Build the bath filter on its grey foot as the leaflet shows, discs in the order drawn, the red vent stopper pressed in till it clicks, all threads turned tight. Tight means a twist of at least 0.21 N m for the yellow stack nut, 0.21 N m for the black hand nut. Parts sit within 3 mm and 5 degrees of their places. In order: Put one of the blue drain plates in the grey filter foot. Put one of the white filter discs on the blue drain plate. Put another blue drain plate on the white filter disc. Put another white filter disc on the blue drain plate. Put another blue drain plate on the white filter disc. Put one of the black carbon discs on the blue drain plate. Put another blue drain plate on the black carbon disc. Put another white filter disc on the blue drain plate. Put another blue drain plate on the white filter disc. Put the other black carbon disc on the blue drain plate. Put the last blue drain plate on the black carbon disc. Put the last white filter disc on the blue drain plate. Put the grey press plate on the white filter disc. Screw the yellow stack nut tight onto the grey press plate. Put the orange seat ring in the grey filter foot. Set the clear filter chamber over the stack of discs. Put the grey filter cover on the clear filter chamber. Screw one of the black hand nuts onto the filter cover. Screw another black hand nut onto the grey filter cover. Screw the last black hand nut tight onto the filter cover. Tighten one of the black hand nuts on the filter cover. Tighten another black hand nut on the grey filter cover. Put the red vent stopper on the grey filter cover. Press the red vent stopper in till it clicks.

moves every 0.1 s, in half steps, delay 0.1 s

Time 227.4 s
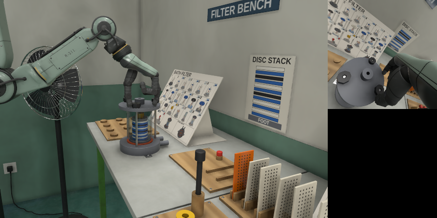C513 R484538460499600500597501523049t515506648i519595650m508553589r486549579e384522432

R547498498t506510501
R540498472t502513501
R518500455t498511500
R494498448t492508500
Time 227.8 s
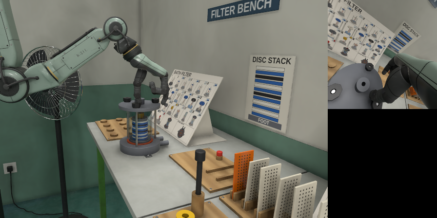C513 R493538459499600500598501522038t531517649i519595650m508553589r486549579e390521432

R467500464t491499500
R453502487t493493501
R456504510t492484502
R460504523t494474503
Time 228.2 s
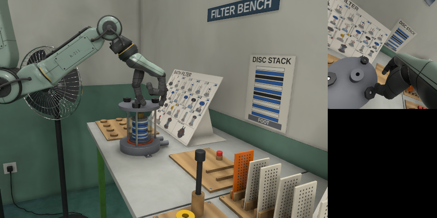C513 R488537454500600500598500522015t521540645i519595650m508553589r486549579e384522431

R458504520t499466503
R454502510t504459504
R459502506t506452504
R466502508t508447504
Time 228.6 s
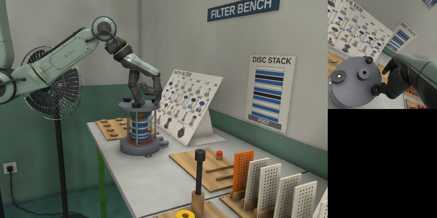C513 R484537456501600500597499523013t507542643i519595650m508553589r486549579e380522430

Rt513458501
Rt506500501
Rt504519502
Rt502523502
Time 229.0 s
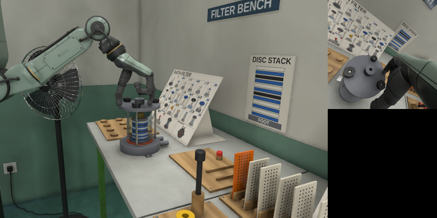C513 R480538457500600500597500522058t519497648i519595650m508553589r486549579e378522430

R501498497t500515500
R501498497
hold
hold
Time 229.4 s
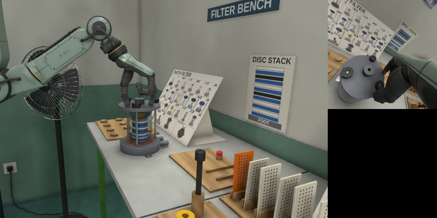C513 R481538457500600500597500522038t519516649i519595650m508553589r486549579e379522430

hold
hold
R497498497i500499500
R494498496t500503500i500495500
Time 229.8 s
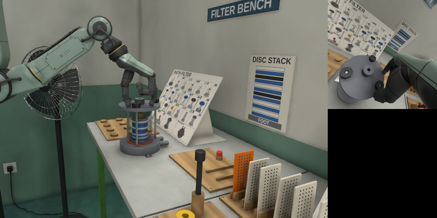C513 R481538456500600500597500522038t519517648i519595650m508553589r486549579e379522430

R491498495t500507500i500492500
R491498495t500510500i501490500
R493498494t500509500i500496500
R493498494500498500500t500503500i500496500
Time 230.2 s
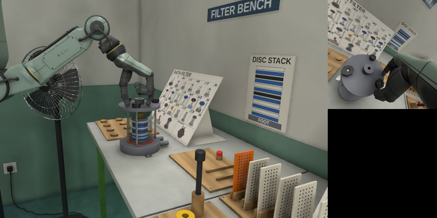C513 R479537455500600500597500522026t519524649i520587650m508553589r486549579e377522430

R495498498500490500500t500502500i500497500
R498500501500478500500t500499500i500498500
R500500500500470500500t501506499i501494499m500500498r500500498
R502500499500466500500t500502500i500499500m500500501r500499500
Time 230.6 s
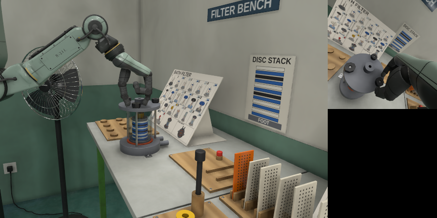C513 R478537455500600500594500533023t519527649i520584650m508552589r486549579e378522430

R502500499500464500500t500503500i500497500m499500500
R500500500501464502500t501507499i501493499m500500498r500500498
R500502500501464502500t500501500i500499500m500500501r500500501
R500500500500464500500t500498501i500503501m500500501
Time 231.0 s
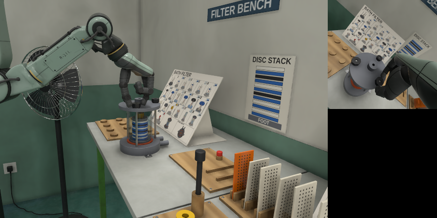C513 R478537455500600500581501558015t520532648i521579649m508552588r486548578e383522430

R500500500500464500500t499496501i499505501
R502500499500464500500
R500500500501464502500t500499500
R500500500501466502500
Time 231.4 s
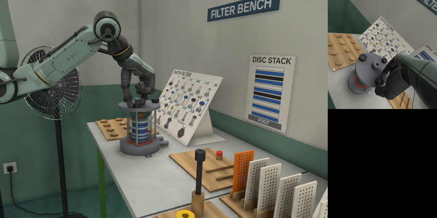C513 R478537455500600499562500579020t520528649i520584650m508552589r486548580e389521430

R499500498500472500500
R500500500500478500500
R500500500501488502500
hold
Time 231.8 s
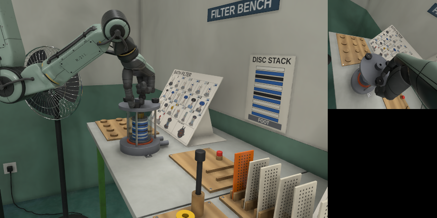C513 R478538455500600500545500589020t520528649i520584650m508552589r486548580e394521429

hold
hold
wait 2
R496502502
R494502502
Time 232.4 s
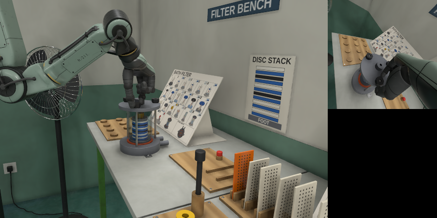C513 R478537455500600500545500589020t520528649i520584650m508552589r486548580e394521429

hold
hold
Rt500501500i500499500
Rt500505500i501496500
R500502500t500508500i501493500
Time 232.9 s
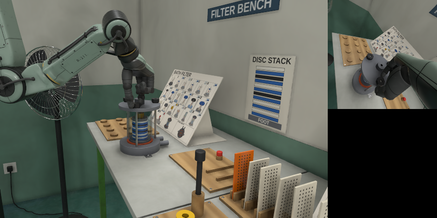C513 R478538455500600500545500589020t520529649i520583650m508552589r486548580e393521429

Rt500511500i501490500
R500502500t500505500i500495500
R500504500t500505498i500493498
R500504500500502500500t502519493i503480493m500500497r500501497
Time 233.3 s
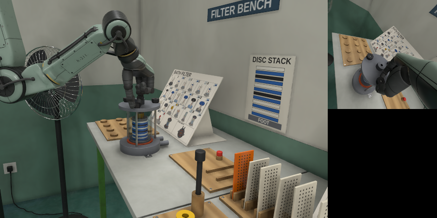C513 R478538455500600500545500589012t520535650i521579651m508552589r486548580e393521429

R499502498500516500500t503532487i505468487m500500496r500500496
R499500498500530500500t504536485i507465484
R497500499499534498500t505536486i507464485m500500496r500500497
R499500498499536498500m500500496r500500497
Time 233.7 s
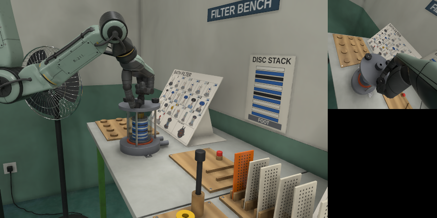C513 R477538455500600500558500582009t517536648i521577650m508552586r486548576e388522430

R501500497500536500500m500500496r500500497
R501500497500536500500m500500496r500501497
R501500497499528498500t510536485m500500496r500501497
R500500496499518498500
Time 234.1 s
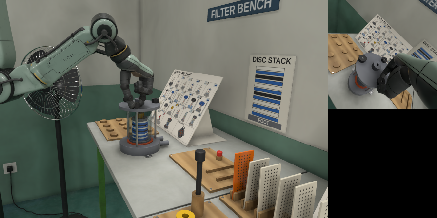C513 R477538456500600500577500564009t515536648i521576650m508553581r486549572e381522430

R500500496498514501500t511536485i506465485m500500497r500501497
R502500495498512501500
R501500497500512500500t512536486m500501498r500501497
R499500498500514500500
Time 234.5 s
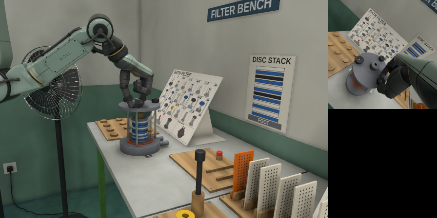C513 R478538455500600500582500557009t516537648i524577650m508553577r486550569e380522430

R500500500500524500500i503464484m500501499r500502498
R500500500498532501500
R499500498498536501500t513536485i503465484r500501500
R500500496500538500500
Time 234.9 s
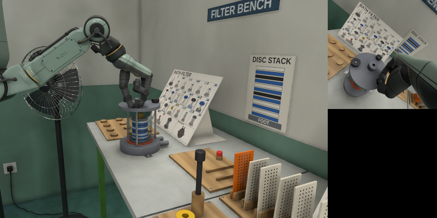C513 R477538455500600500592500540009t515537648i522577650m508554576r486552567e376522430

R500500496499538498500
R498500496497538499500
R498500496498538501500t514536485i505466485
R500500496500538500500
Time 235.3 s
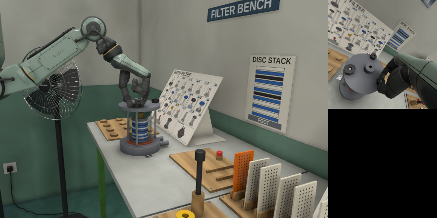C513 R477538455500600500599500513009t515537648i522577650m508554576r486552567e374522429

R498500496500538500500
R498500496498538501500t515537485
R498500496498538501500
R498500496498538501500t517537485i504465485
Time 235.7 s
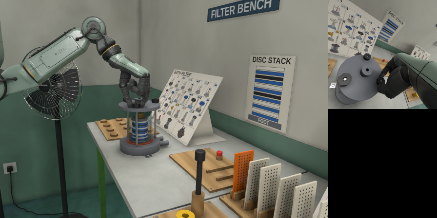C513 R478538455501600500599499486009t515537648i524576650m508554576r486552567e376522429

R498500496501538502500
R498500496501540502500
R498500494499540503500t518537484i506466486
R496500495499538503500
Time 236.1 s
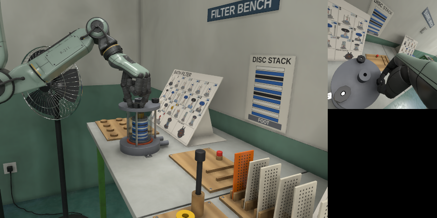C513 R478538455501600501592500460010t515536648i521577650m508554576r486552567e380522431

R497500497498540501500
R497500499498538501500
R499500498499524503500t520537484i502465484
Rt522536485
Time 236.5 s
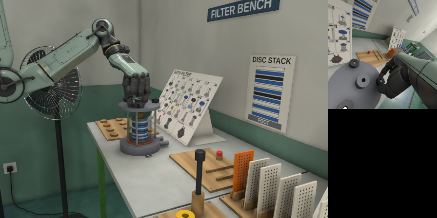C513 R478538455501600500579499438009t512537648i526576650m508554576r486552567e385522433

Rt524537485i502466485
Rt524537484i503467485
Rt516529490i503474490
Rt506510498i501491498
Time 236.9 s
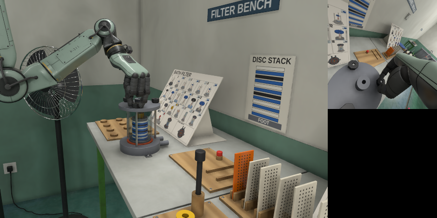C513 R478538455500600500578500438010t514536648i523576650m508554576r486552567e385522434

R497502497t499500500i500501500
R497502499
Rt499499500i499501500
R497498499
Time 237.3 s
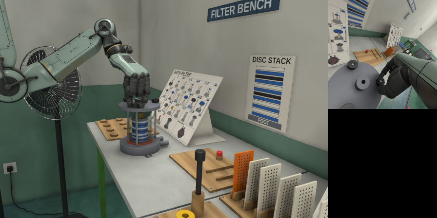C513 R477538455500600500577500436013t513534648i524579651m508554576r486552567e385522434

Rt500497499i500501499
R500498500t502493500i498505499m500499504r500498503
R501492502t504494500i497507499m500498508r500497507
R502474504500494500500t505496501i496506500m500498509r500497508
